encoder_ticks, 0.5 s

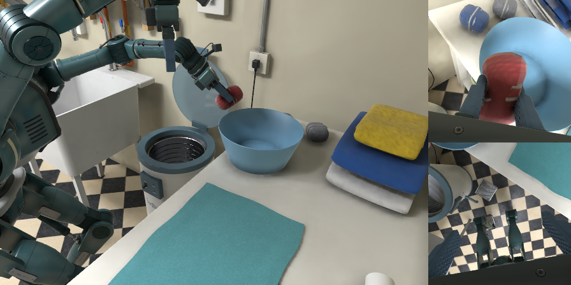R joints 144 0 -142 37 -23 111 -156, 498 -116 1222, 0 0 -100, 0 -100 0, 110. L joints 104 16 -90 67 70 -66 -125, 687 48 1042, 70 -12 -71, -6 -99 11, 35. Torso joints 287. Camera 472 -826 1433, 16 83 -54, 98 -18 2
3687,2051,436,2474,1784,3314,269,110,3234,2227,1029,2806,2841,1295,626,35,287

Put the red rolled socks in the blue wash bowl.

3689,2053,436,2479,1784,3311,270,110,3201,2121,1023,2682,2812,1460,454,34,287
